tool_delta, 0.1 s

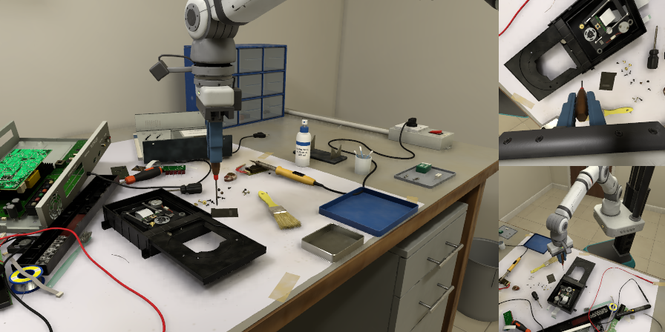R -58 209 658, 0 100 1, -25 -1 97, 16. Camera 363, 0 33 94, 100 -1 0

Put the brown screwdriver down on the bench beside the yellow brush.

R471498500500500545498
